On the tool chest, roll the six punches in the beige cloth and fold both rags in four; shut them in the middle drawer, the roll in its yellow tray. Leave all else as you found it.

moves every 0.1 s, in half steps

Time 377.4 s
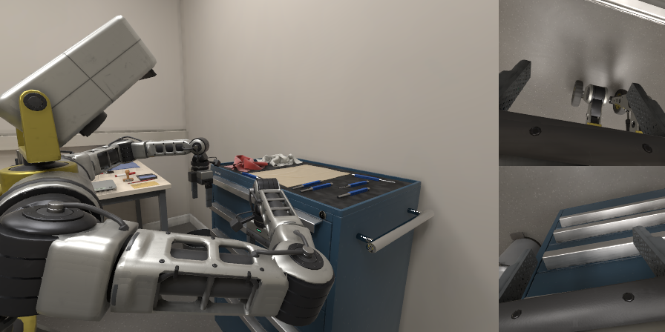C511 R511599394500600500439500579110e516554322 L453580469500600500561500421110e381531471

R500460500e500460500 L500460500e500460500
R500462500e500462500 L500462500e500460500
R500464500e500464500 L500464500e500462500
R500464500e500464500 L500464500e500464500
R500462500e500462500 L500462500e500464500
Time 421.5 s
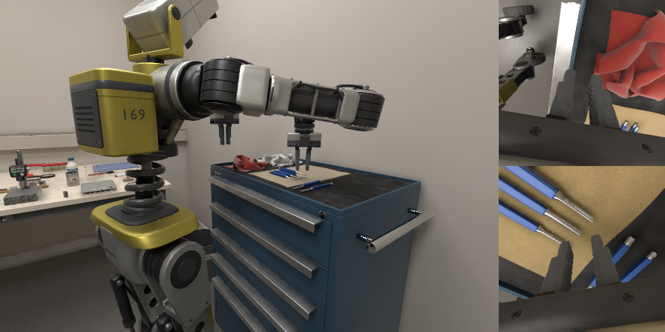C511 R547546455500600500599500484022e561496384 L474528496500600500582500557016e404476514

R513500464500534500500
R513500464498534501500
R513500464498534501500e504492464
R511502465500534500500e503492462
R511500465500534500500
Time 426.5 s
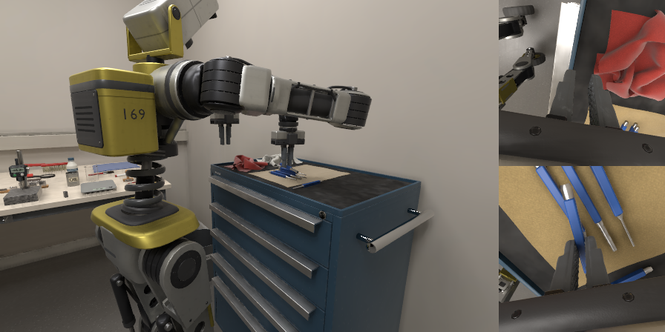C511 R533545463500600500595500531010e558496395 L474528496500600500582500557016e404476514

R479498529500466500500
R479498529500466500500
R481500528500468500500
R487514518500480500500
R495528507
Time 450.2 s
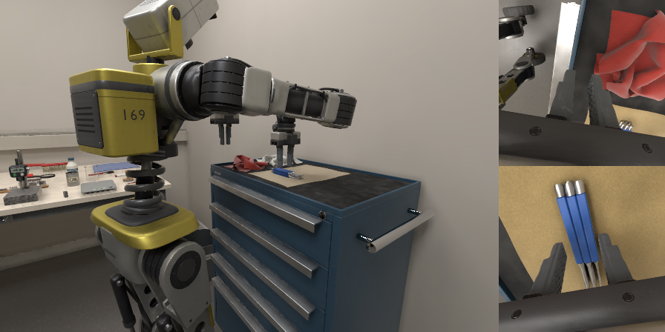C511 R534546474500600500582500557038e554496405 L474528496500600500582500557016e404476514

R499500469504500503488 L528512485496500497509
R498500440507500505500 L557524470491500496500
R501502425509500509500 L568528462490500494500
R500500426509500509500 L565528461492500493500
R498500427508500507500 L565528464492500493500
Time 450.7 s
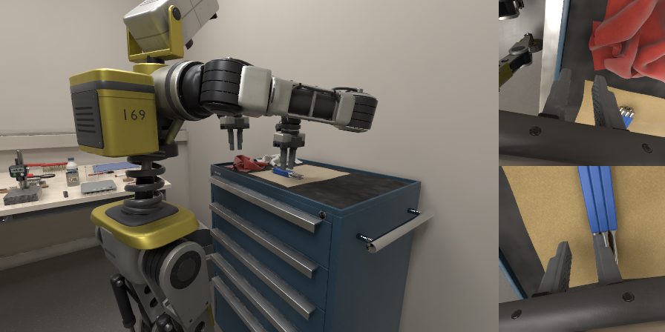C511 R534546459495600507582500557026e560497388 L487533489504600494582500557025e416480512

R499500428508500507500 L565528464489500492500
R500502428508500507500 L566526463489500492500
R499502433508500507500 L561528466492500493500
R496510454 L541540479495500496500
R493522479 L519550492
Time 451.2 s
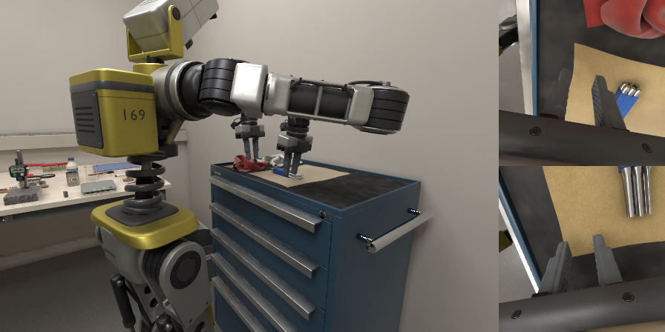C511 R533547442490598515583500556026e561497366 L503542480509599486582500557025e429487508

R491526491 L508556498
R492526493500500500500 L506552499
R497524495 L504540498
R499518498 L502524499
R500510500 L500510500
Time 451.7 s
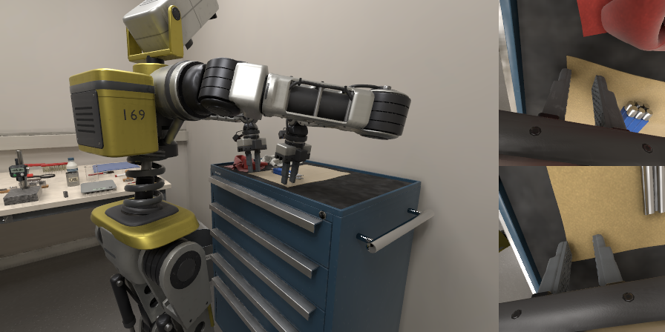C511 R532554440490598514583500557026e561499364 L505554480510599486582500557025e430493508

hold
L500500500
R500500500
hold
R500504500 L500504500
R500506500 L500506500
R500506500 L500506500
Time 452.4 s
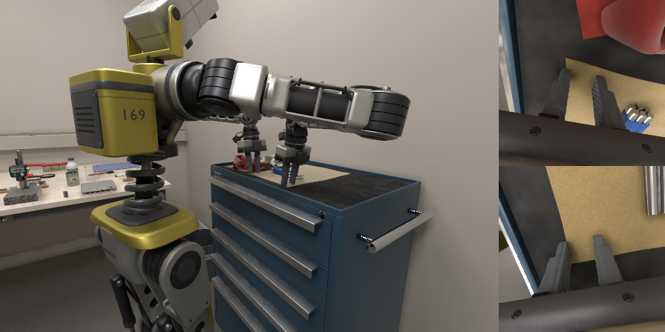C511 R532555440490598514582500557026e561499364 L505555480510599486582500557025e430493507

hold
hold
R501504502500500500497 L501502502500500500497
hold
R501502502500500500497 L503502501500500500497
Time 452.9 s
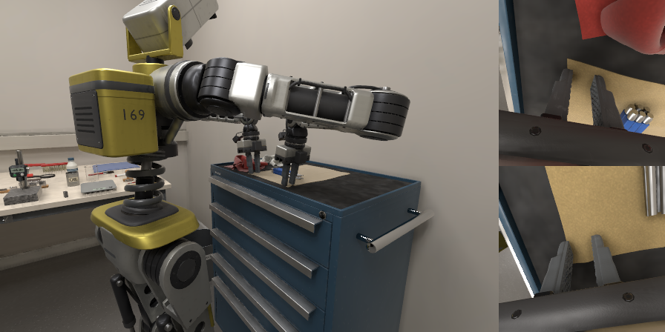C511 R532555440490598514582500557020e561499364 L505555480510599486582500557019e430493507

R504502503 L504502503
R504504503500500500497 L504502503500500500497
hold
R503502501500500500497 L503502501500500500497
R504504503
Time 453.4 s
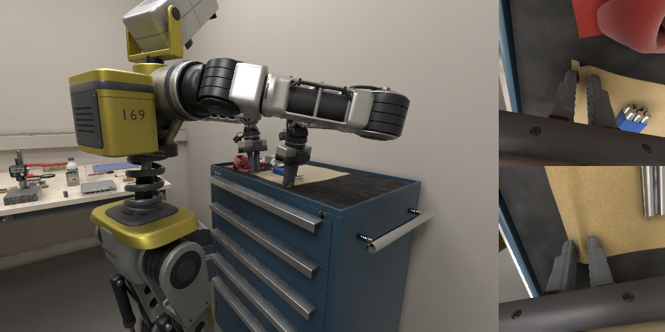C511 R532555441490598514582500557014e561499365 L505555480510599486582500557013e431493507

R504504503500500500497 L504502503500500500497
hold
R504504503500500500497 L504502503500500500497
hold
R504504503500500500497
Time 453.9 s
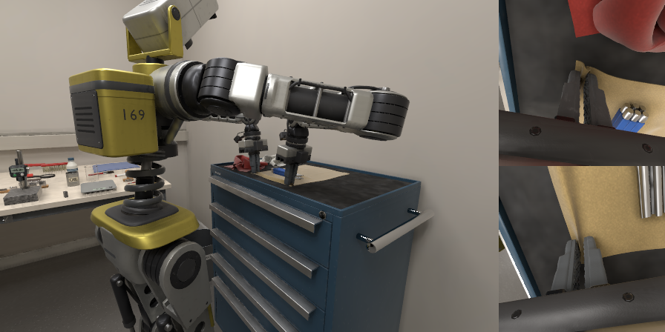C511 R533555441490598515582500557003e561500365 L506555481510599486582500557006e431493507

L501502502
R504504500 L504502503
R504504500
hold
hold
R504494503 L502494504
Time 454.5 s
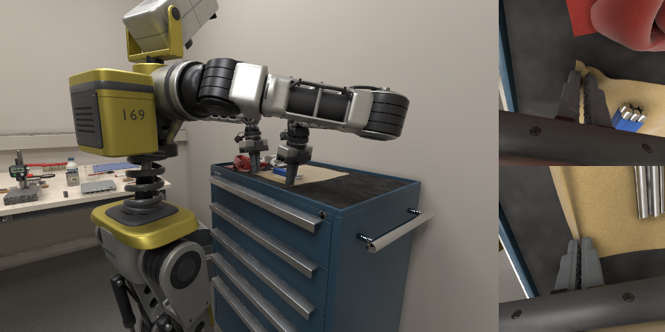C511 R533555442490598515582500557003e561500365 L506555481510599486582500557006e432493507

R506484503e502488504 L505484504
R506478503e502486504 L505476504500500500497
R508474503e502488504 L505472504
R510472506 L510472506
R514472509 L514472509
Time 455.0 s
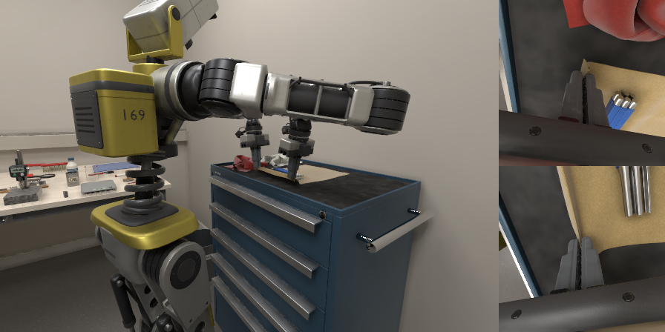C511 R535549443490598515582500557002e561497366 L508549482510599486582500557002e432490507

R515472510 L515472510
R517474511 L517474511500500500508
R521478514 L521478514
R522482516 L522482516
R525486518 L524486517
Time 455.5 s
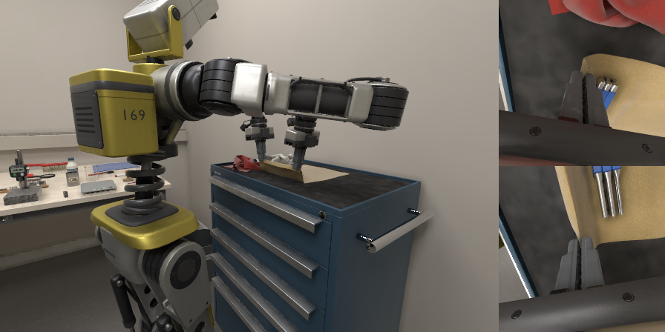C511 R540542446490598515582500557002e562495368 L513542486510599486582500557002e436487505

R527490517 L525490518
R528496519 L528496519
R528502519 L529500521
R528508519 L528506519
R524512517 L524512517
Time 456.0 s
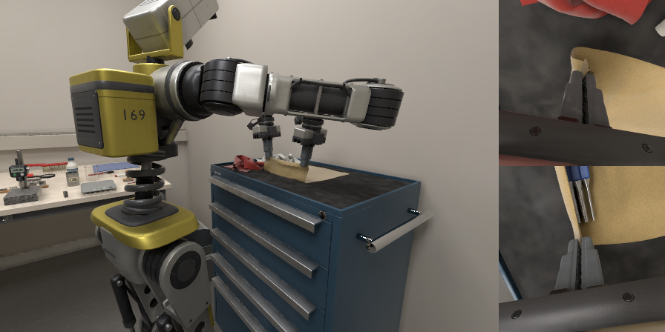C511 R548542451490598514582500557002e562495372 L520541491510598486582500557002e443487500

R521516514 L519516515
R517518511 L515518512
R514518509 L514520509
R510518506 L510518506
R504512503 L505512504
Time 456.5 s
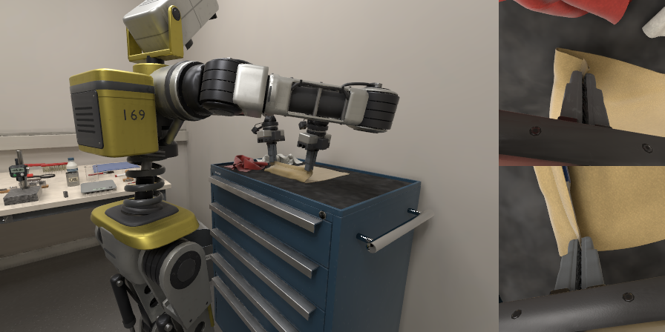C511 R552546454490598514582500557002e562497374 L525546494510598486582500557002e447490497

hold
hold
hold
R506504503 L504504503
R510508506 L508508507
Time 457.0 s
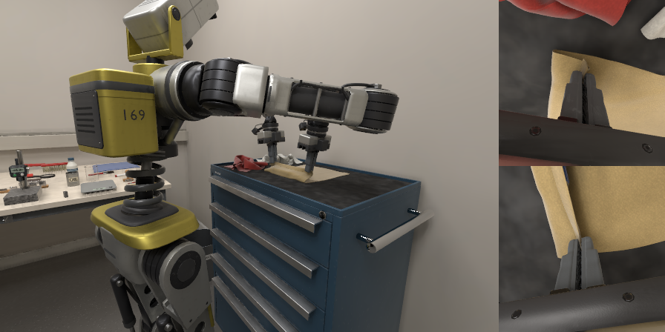C511 R552547455490598515582500557002e562497375 L525547494510599486582500557002e448490497

R510512506 L511512508
R507512505 L509512504
R504508503 L504508503
hold
hold
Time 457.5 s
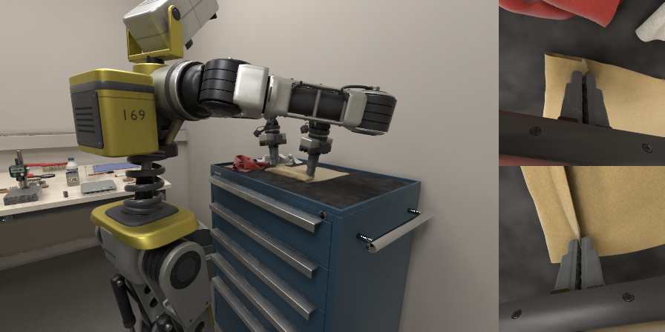C511 R554549456490598515582500557002e561498376 L527549495510599486582500557002e450491495

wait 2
R502500499500500500540 L500500500500500500540
R502500499500500500540 L500500500500500500540
R500500500500500500531 L500500500500500500540
L500500500500500500513
hold
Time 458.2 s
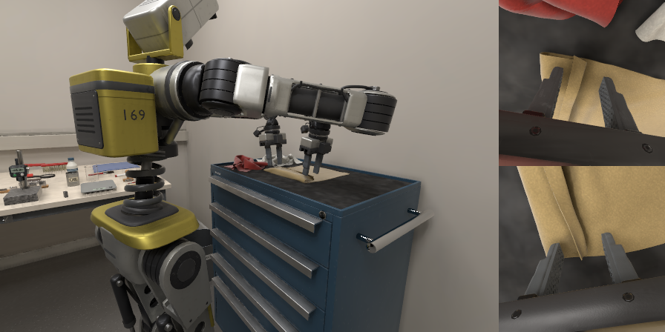C511 R554549456490598515582500557045e561498376 L527549495510599486582500557045e450491495

hold
R500490500 L500492500
R500470500 L499480503
R500456500 L499472503
R500454500 L496470502
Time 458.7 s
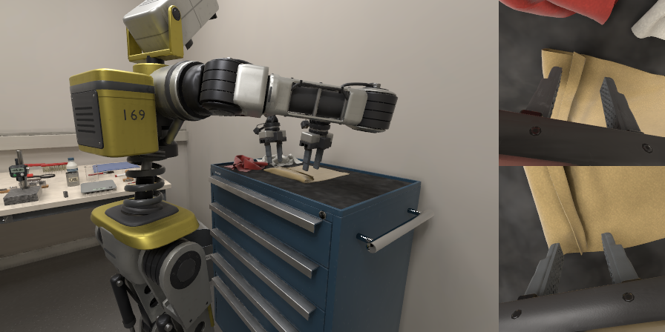C511 R554544456490598515582500557045e562496376 L527546496510599486582500557045e449489495

R500464500 L497470504
L497468504
L499476503
L500488500
hold
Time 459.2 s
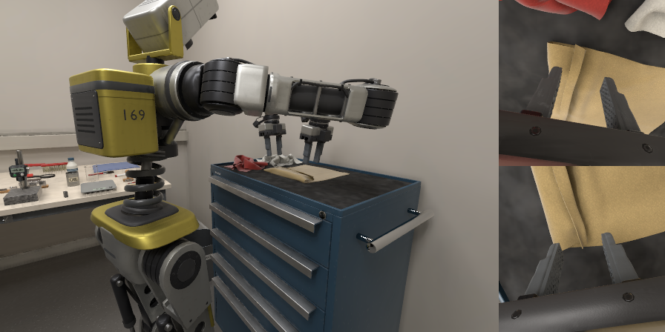C511 R554539456490598515582500557045e562494376 L526539496510599486582500557045e449486496

hold
hold
R476506524494500497511 L469494527500500500480
R450512547489500492500 L440488554
R436512558486500491500e486496589 L425484568
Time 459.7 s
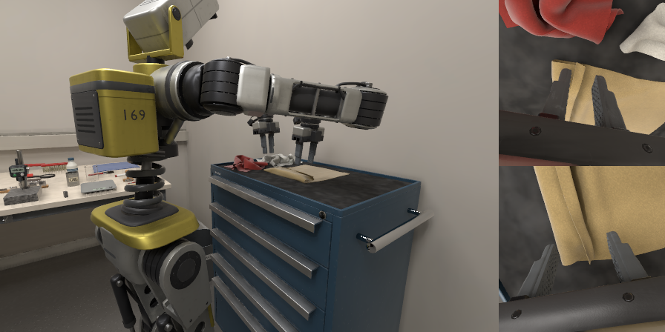C511 R547541462494599509582500557056e561495384 L518537504510599486582500557025e443486501

R437512556486500491500e480494587 L427484563
R439512552488500490500 L430482559
R445518549489500492500 L435484557
R465536532493500495500 L459490537
R488554511 L486498512
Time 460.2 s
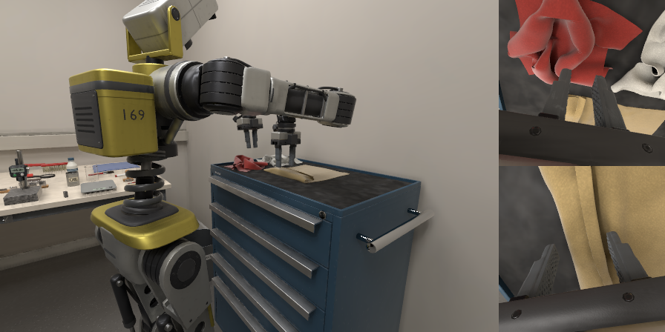C511 R534548474500600499582500557056e554495404 L502534517510598486582500557025e427484509

R502552499
R502534499
R498514501
hold
R500500500
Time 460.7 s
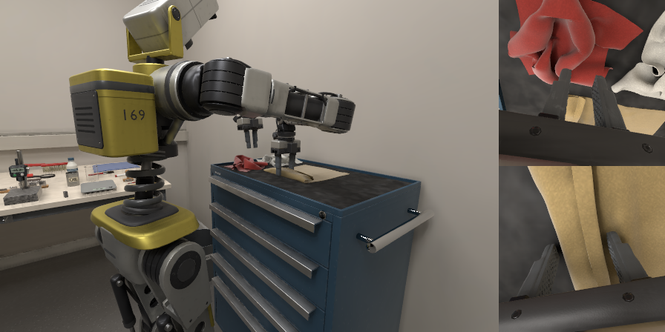C511 R534554474500600500582500557056e554499404 L503534517510599486582500557025e427484509

hold
hold
R500500500500500500496
hold
R502500499500500500496
hold
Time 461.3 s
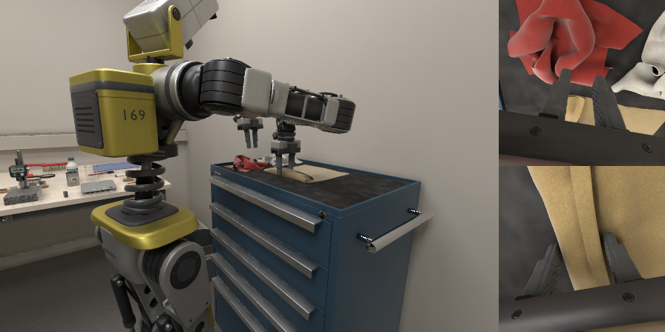C511 R534554474500600500582500557048e554499404 L503534517510599486582500557025e427484509

R500500500500500500496
hold
R500500500500500500496
hold
R500500500500500500496
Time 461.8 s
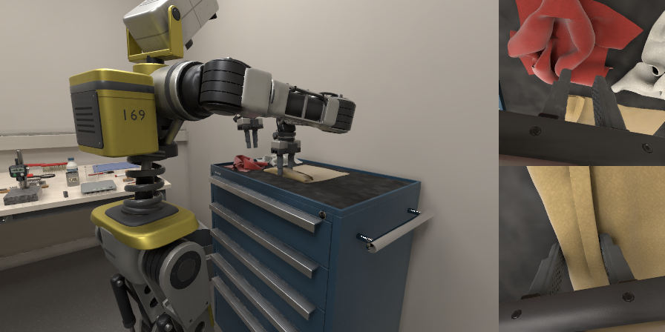C511 R534554474500600500582500557040e554499404 L503534517510599486582500557025e427484509

hold
R500500500500500500496
hold
R500500500500500500496
hold
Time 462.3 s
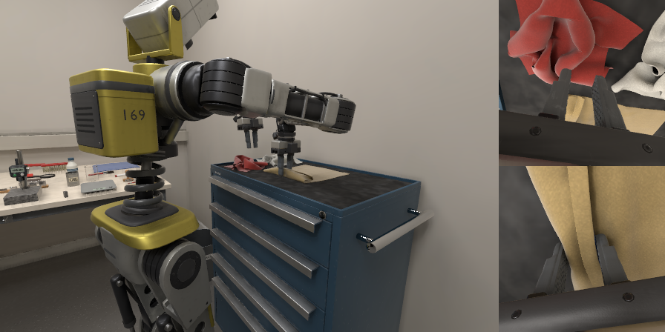C511 R534554473500600500582500557032e554499404 L503534517510599486582500557025e427484509

R500500500500500500496
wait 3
R497498499
R493496495
R483496489
R476496483
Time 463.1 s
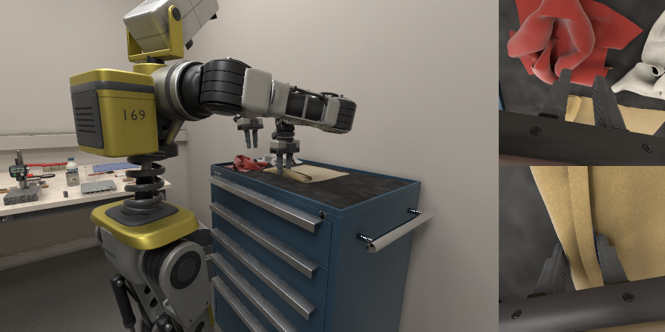C511 R532554472500600500582500557032e554499404 L503534517510599486582500557025e427484509

R471496479
R471498479
R471498479
R469496480
R469496480
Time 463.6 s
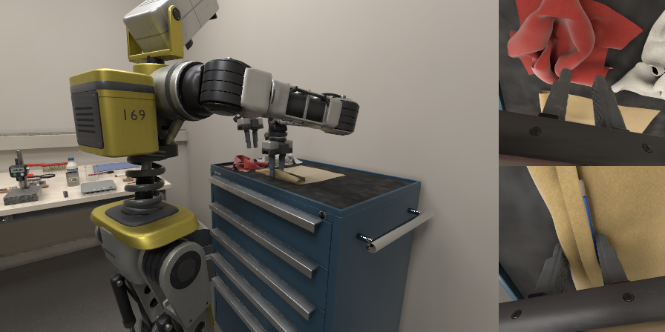C511 R525554467500600500582500557032e555500401 L503534517510599486582500557025e427484509

R472498481
R472498481
R471496479
R469498480
R472498481
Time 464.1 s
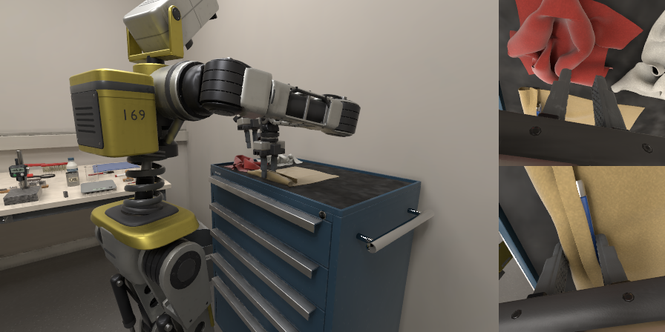C511 R517554461500600500582500557032e555501401 L503534517510599486582500557025e427484509

R479498486
R489500492
hold
R497500499
hold
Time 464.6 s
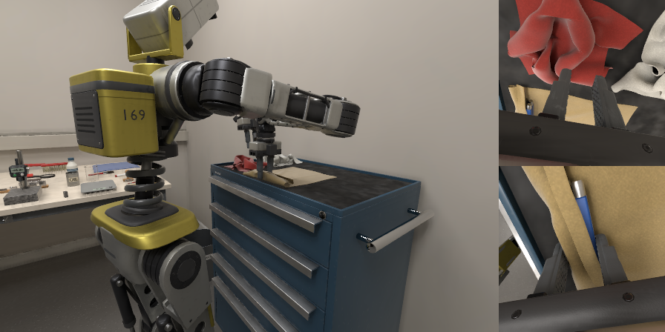C511 R514554459500600500582500557032e555501401 L503534517510599486582500557025e427484509

hold
hold
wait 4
R500500500500500500514
hold
hold
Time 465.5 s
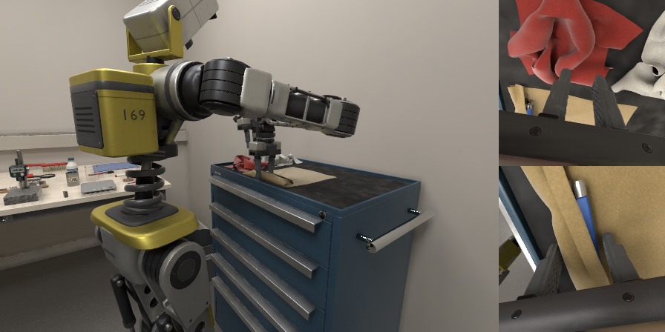C511 R514554459500600500582500557046e555501401 L503534517510599486582500557025e427484509

hold
R500482500
R500450500
R514434509
R534442525
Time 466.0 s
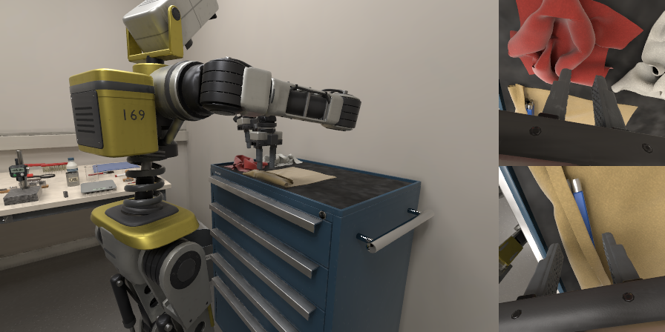C511 R516544461500600500582500557046e556497401 L503534516510599486582500557025e427484509

R550450539
R554454544
R542464532
R521484514
hold
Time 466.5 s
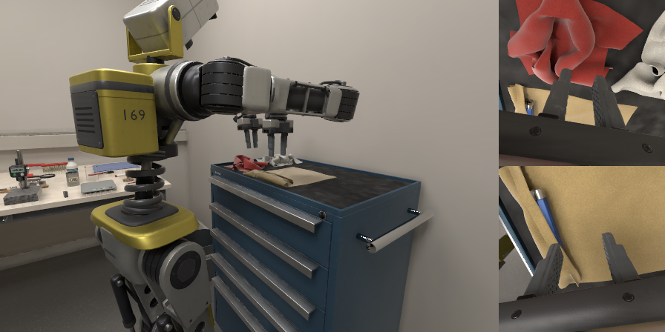C511 R526535468500600500582500557046e555491404 L503534517510599486582500557025e427484509

hold
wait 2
B500500499
B500500490
B500500475
B500500458
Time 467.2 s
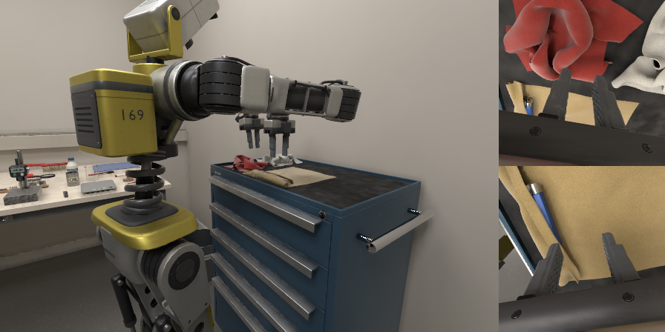C511 R528535466500600500584500554046e555492400 L507534514510598486584500554025e431484509

L503498498 B500500444
R501500497 B500500437
L502500499 B500500436
B500500441
B500500451
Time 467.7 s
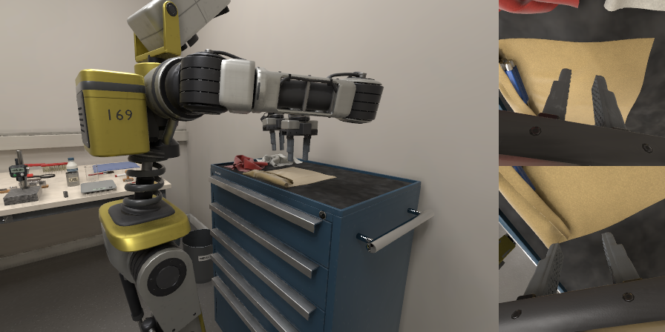C511 R541535443500600500594500534046e553492373 L532534495506599484594500534025e456484508

B500500466
L499500501 B500500484
R499498504 L497500503
hold
hold
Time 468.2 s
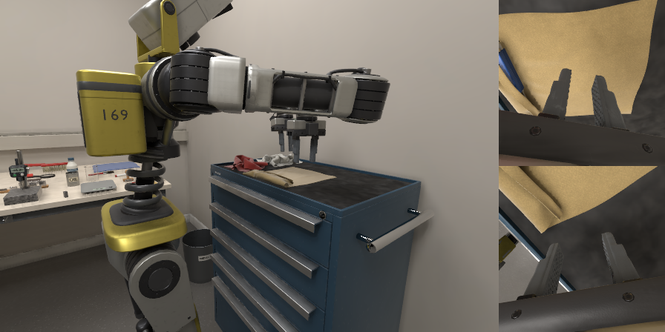C511 R544535437500600500596500528046e551491366 L537534490505599484596500528025e463484506

hold
R524510524504492501480 L509510514500492500500
R548520549507486504500 L516522529500486500500
R558524558507484504500 L519528535500484500500
R558524558509484503500 L519526535500484500500
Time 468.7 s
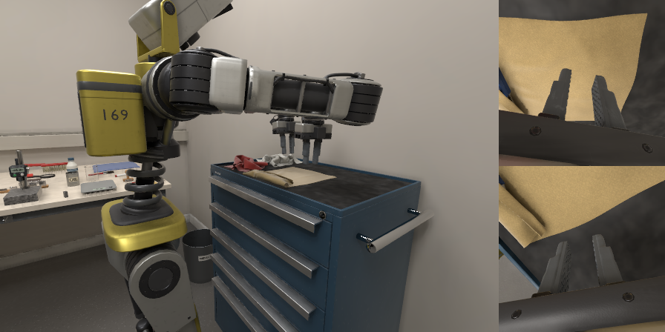C511 R552538445497600503594501535026e551493371 L540538494506599484593500536025e465486505

R558522558510482504500 L519524532500484500500
R558524558510482504500 L519524532500482500500
R558524558510482501500 L519526535500482500500
R556522557510484501500 L518524534500484500500
R548518549509486503500 L516520527501486499500
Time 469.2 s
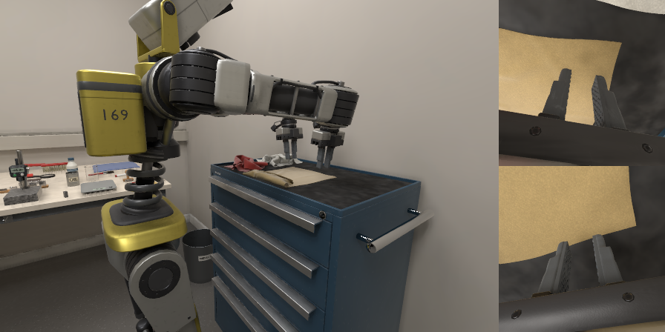C511 R567545460493599511587501550026e546494387 L545544503508598484587501550025e469489500

R539514540507488501500 L515516522501488499500
R535512536506490500500 L512514520500490500500
R525522526504492501500 L507524515500494500500
R510538513503496500500 L504540507
R503538503 L501538501
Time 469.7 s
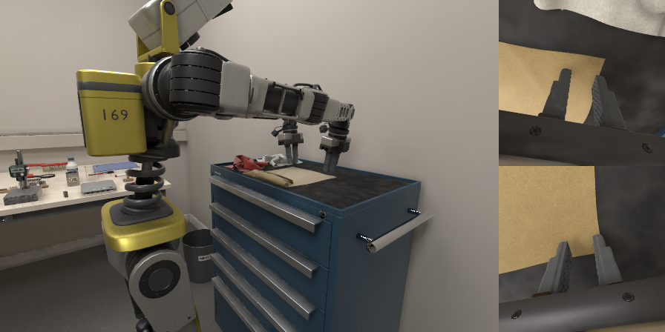C511 R574551468489598514582501557026e536494403 L548551508510598485583500556025e473492495

R503524500 L500522500
R500512500 L500510500
R499508501 L500508500
R501506501 L500506500
hold
